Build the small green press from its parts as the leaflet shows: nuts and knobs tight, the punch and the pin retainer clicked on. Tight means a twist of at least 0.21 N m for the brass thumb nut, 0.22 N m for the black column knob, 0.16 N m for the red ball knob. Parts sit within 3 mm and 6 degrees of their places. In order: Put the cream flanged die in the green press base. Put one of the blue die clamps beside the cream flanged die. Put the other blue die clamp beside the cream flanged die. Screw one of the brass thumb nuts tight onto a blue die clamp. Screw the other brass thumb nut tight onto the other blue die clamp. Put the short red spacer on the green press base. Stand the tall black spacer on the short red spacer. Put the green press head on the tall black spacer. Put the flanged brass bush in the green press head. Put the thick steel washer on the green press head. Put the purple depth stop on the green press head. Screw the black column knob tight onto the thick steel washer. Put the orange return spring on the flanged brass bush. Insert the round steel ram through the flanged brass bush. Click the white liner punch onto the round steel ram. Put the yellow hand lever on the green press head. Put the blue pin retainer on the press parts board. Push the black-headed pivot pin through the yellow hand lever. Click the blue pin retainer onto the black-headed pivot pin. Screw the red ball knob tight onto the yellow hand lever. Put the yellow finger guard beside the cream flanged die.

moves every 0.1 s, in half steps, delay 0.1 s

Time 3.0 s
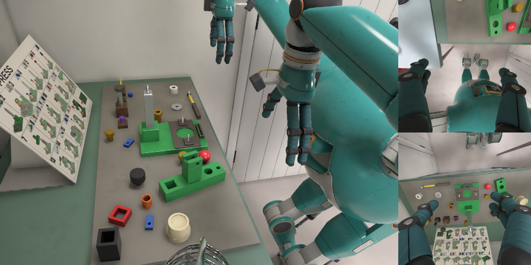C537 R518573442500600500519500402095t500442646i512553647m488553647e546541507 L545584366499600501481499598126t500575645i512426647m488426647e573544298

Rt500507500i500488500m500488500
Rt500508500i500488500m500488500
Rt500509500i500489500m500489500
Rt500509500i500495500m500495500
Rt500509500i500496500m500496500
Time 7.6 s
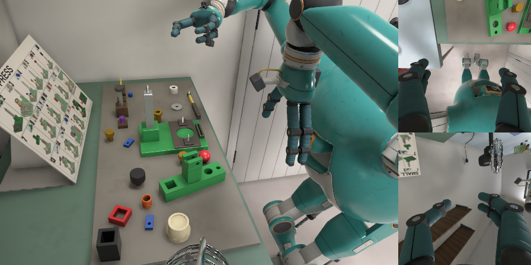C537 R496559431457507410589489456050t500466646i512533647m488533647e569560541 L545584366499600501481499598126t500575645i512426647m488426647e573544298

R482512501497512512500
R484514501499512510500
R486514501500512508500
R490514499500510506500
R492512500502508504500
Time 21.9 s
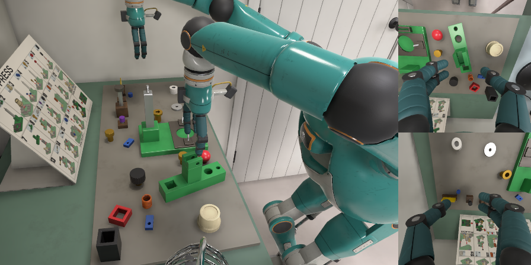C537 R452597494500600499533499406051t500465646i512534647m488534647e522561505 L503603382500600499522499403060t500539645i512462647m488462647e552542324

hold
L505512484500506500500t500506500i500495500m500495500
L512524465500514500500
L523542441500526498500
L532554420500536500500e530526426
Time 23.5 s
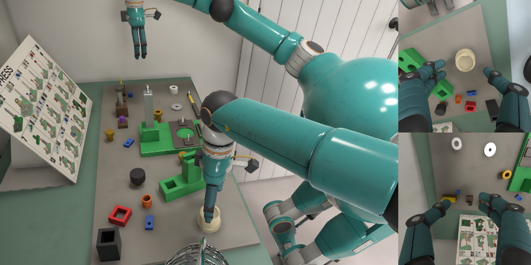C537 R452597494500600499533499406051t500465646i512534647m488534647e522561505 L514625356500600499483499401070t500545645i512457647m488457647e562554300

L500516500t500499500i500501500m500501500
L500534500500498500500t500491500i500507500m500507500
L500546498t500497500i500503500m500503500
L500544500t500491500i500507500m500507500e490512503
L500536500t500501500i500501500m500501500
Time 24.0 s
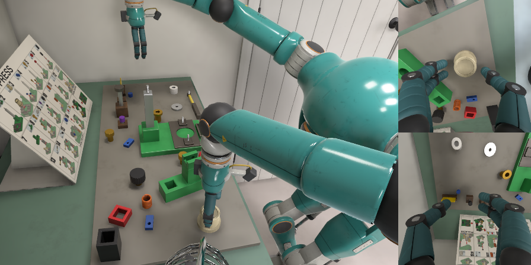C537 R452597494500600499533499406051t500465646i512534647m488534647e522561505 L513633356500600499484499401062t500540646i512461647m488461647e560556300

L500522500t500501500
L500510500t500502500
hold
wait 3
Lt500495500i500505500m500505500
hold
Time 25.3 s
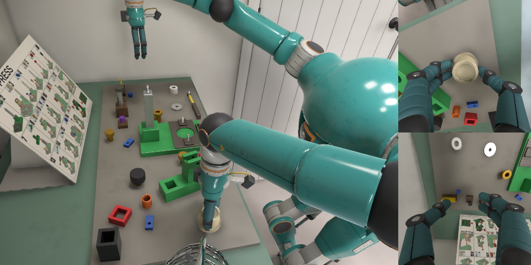C537 R452597494500600499533499406051t500465646i512534647m488534647e522561505 L513637356500600499484499401045t500532646i512469647m488469647e559558300

Lt500501500i500505500m500505500
Li500501500m500501500
Lt500492498i500504499m500504499
Lt500484496i500508498m500508498
Lt500479494i500512497m500512497
L500490500t500482495
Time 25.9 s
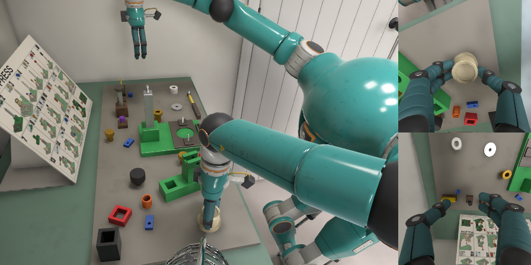C537 R452597494500600499533499406051t500465646i512534647m488534647e522561505 L513637356500600499484499401040t500530645i512473647m488473647e559558300

L500470500t500482495i500514496m500514496
L500444506
L505416518500502500500e513462511
L512418545500506500500
L523444585500512500500
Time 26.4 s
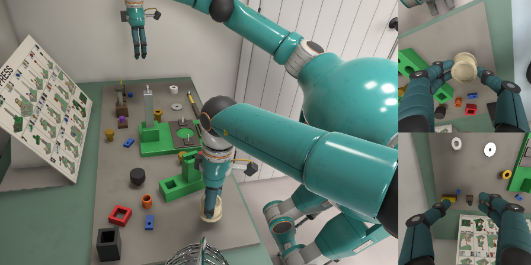C537 R452597494500600499533499406051t500465646i512534647m488534647e522561505 L514626357500600499484499401038t500529645i512473646m488473647e561553301

L528472613498516500500
L529482623500518500500e456472583
L521486623500516498500e457476590
L507486624502516500500e455486599
L487486623502518500500e456496605
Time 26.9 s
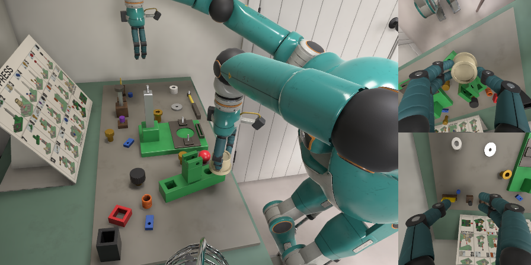C537 R452597494500600499533499406051t500465646i512534647m488534647e522561505 L520616386500600498470498404038t500529645i512473646m488473647e552545319

L467484620502518500500e460502610
L450486613502516500500e464512614
L436488608502516500500e470524614
L431490600500514502500e476532615
L431492592500514502500e484538615
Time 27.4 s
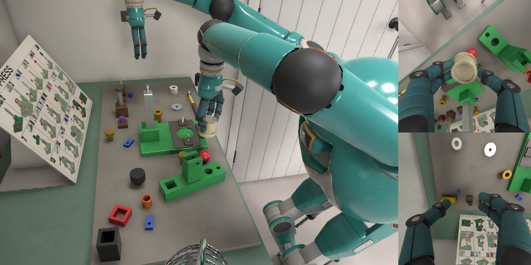C537 R452597494500600499533499406051t500465646i512534647m488534647e522561505 L510613417501600499456499410038t500529645i512473646m488473647e541547349

L436508582502512502500e492542607
L453546561502508502500
L470574536500506502500
L485572513
L494554502
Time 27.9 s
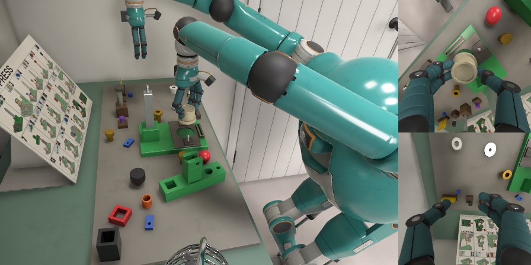C537 R452597494500600499533499406051t500465646i512534647m488534647e522561505 L497620436501600499447499415038t500529645i512473646m488473647e538560374

L500534498
L500520500
L500508500
hold
hold
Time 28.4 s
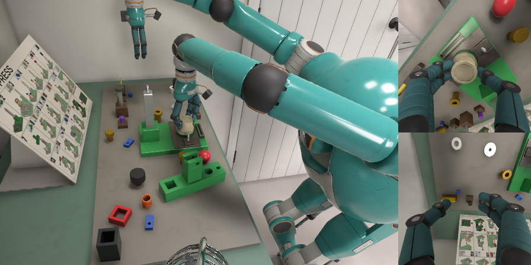C537 R452597494500600499533499406051t500465646i512534647m488534647e522561505 L496629436500600499447499415038t500529645i512473646m488473647e536565374

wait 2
L500500498
L500500494502500500500
L500502494e500494492
L500504496502500498500e502494496
L502506500e500500500
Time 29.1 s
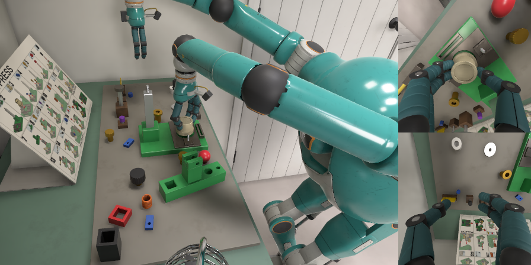C537 R452597494500600499533499406051t500465646i512534647m488534647e522561505 L496629435500600500447500415038t500529645i512473646m488473647e536564372

L500506500
L500506500
L500504500
L502504500
L502504500
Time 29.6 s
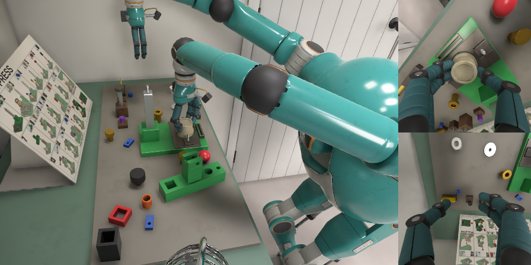C537 R452597494500600499533499406051t500465646i512534647m488534647e522561505 L496631435501600500447501415038t500529645i512473646m488473647e536565372

L500504500
hold
L500502500
L500502500
hold
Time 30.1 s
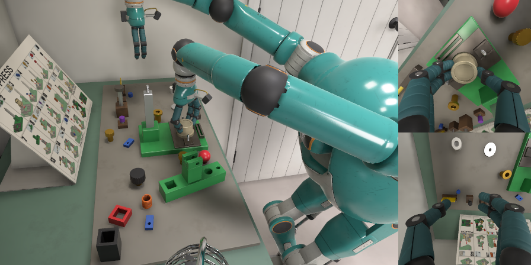C537 R452597494500600499533499406051t500465646i512534647m488534647e522561505 L496632435501600500447501415038t500529645i512473646m488473647e535565372

hold
Lt500489498i500509498m500509498
Lt500497500i500502500m500502500
Lt500501500i500499500m500499500
Lt500502500i500497500m500497500
Lt500503500i500497500m500497500
Lt500505500i500494500m500494500
Lt500506500i500494500m500494500
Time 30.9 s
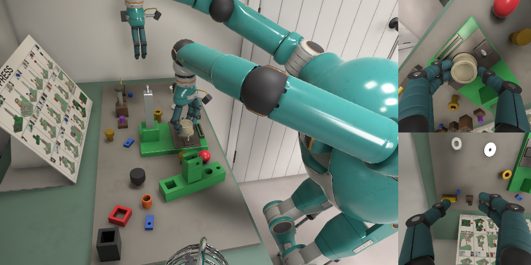C537 R452597494500600499533499406051t500465646i512534647m488534647e522561505 L496632435501600500447501415045t500532646i512470647m488470647e535565372

Lt500504500
Lm500498500
Li500499500
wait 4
L500494500
L500478500498500502500
L500456494
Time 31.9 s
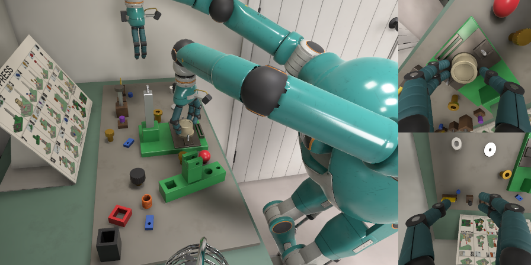C537 R452597494500600499533499406051t500465646i512534647m488534647e522561505 L496632435501600500447501415054t500536646i512465647m488465647e535565372

L495434478498506502500
L489428453498516502500
L481446417498528500500e502466432
L476468391500536500500e499476408
L473478379500540500500e501486400
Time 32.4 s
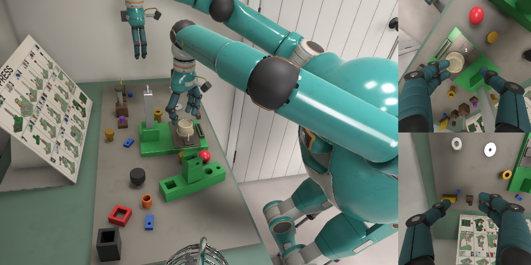C537 R452597494500600499533499406051t500465646i512534647m488534647e522561505 L494617425499600498438498422054t500536646i512465647m488465647e537557364

L475482379500540500500e505494402
L475480381500540500500e509496409
L473482379498538500500e511502417
L473480379498538500500e516504423
L473480379500540498500e518506429
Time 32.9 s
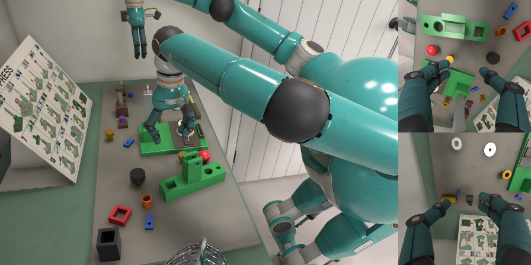C537 R452597494500600499533499406051t500465646i512534647m488534647e522561505 L487611393499600499414499449054t500536646i512465647m488465647e539555338

L473480379500540498500e519506437
L476488383498540500500e521508441
L476512389498538500500e517520445
L479540405500530500500e511530451
L487574443500518500500e504536464
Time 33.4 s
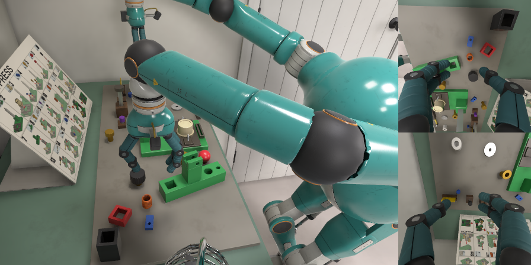C537 R452597494500600499533499406051t500465646i512534647m488534647e522561505 L481609361500600499401500483054t500536646i512465647m488465647e544558321

L495590478498508500500
L500576498
L500554500
L500532500
L500520500
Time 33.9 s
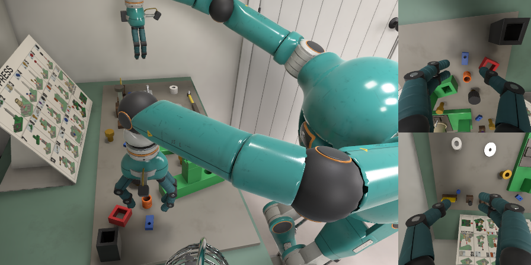C537 R452597494500600499533499406051t500465646i512534647m488534647e522561505 L479627354500600499400500492054t500536646i512465647m488465647e543567315

hold
hold
hold
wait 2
L502518502500502500500t500494500i500506500m500506500
L502538502500504500500t500495500i500504500m500504500
